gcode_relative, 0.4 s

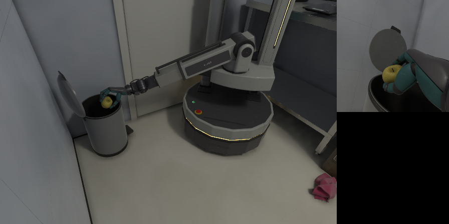R 445 -668 400, 69 -41 -59, 17 -71 69, 49, tips 15 12 123, 21 74 123, 5 77 123, -12 74 120, -28 72 108. Camera 1228 -55 1095, -74 -23 -64, -30 96 0

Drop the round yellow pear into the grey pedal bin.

G91 G1 X-25.0 Y-55.3 Z-29.6 A-1.6 B2.4 C1.2 S33.5
